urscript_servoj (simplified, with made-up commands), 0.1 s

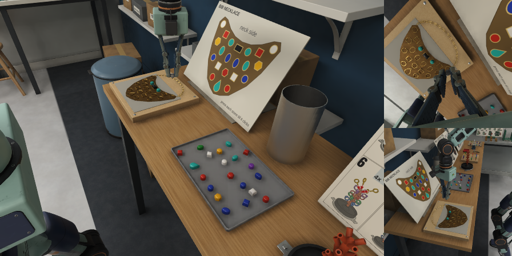R joints -29 45 -1 83 1 52 -35, 535 274 117, 0 0 -100, 89 -45 0, 13. Torso joints 401. Base. Camera 163 -380 489, 44 64 -63, 83 -56 2
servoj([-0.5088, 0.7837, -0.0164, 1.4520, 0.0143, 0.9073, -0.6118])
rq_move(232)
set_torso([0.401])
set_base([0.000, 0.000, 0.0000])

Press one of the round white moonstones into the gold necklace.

servoj([-0.5970, 0.8671, -0.0314, 1.3120, 0.0285, 0.9661, -0.4528])
rq_move(255)
set_base([0.000, 0.000, 0.0001])
